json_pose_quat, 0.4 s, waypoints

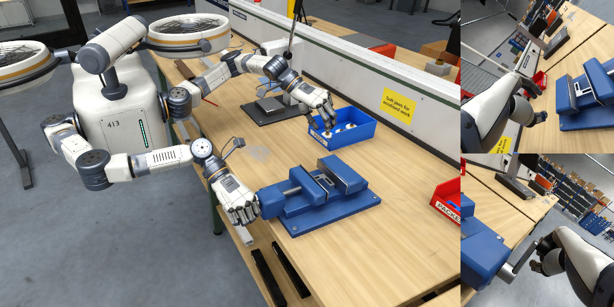R 509 233 978, 28 19 -94, 93 18 31, 0, tips 14 33 124, 19 34 81, 6 34 78, -10 36 102, -21 39 95. L 357 537 1092, 27 32 -91, -90 -25 -36, 35, tips 15 -22 125, 24 -72 125, 7 -72 125, -10 -40 66, -22 -39 60. Camera 1019 -1 1605, -76 28 -59, 38 92 -6
{"right": {"position": [0.509, 0.233, 0.978], "rotation": [0.047, 0.619, 0.766, 0.165], "gripper": 0.000, "thumb": [0.014, 0.033, 0.124], "index": [0.019, 0.034, 0.081], "middle": [0.006, 0.034, 0.078], "ring": [-0.010, 0.036, 0.102], "little": [-0.021, 0.039, 0.095]}, "left": {"position": [0.357, 0.537, 1.092], "rotation": [0.216, -0.789, 0.575, -0.014], "gripper": 0.035, "thumb": [0.015, -0.022, 0.125], "index": [0.024, -0.072, 0.125], "middle": [0.007, -0.072, 0.125], "ring": [-0.010, -0.040, 0.066], "little": [-0.022, -0.039, 0.060]}}

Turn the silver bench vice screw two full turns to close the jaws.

{"right": {"position": [0.544, 0.231, 0.900], "rotation": [0.044, 0.619, 0.766, 0.166], "thumb": [0.014, 0.035, 0.125], "index": [0.019, 0.032, 0.079], "middle": [0.005, 0.034, 0.078], "ring": [-0.010, 0.035, 0.102], "little": [-0.019, 0.039, 0.094]}, "left": {"position": [0.357, 0.538, 1.092], "rotation": [0.214, -0.789, 0.575, -0.014]}}
